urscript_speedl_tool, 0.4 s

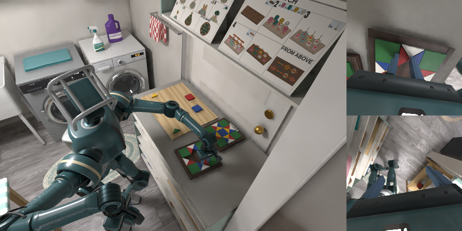R -178 785 240, 0 100 0, -19 0 -98, 110. L 190 1059 654, 0 100 1, -91 0 -42, 29. Base. Camera 1099, 0 72 70, 100 0 0

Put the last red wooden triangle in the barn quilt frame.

speedl(in_tool([0.000, 0.000, 0.000, 0.00, 0.00, 0.00]), a=5) # right
rq_move(0) # right
speedl(in_tool([0.006, -0.003, 0.002, 0.00, 0.00, 0.00]), a=5) # left
rq_move(193) # left
set_base([0.000, 0.000, 0.000])
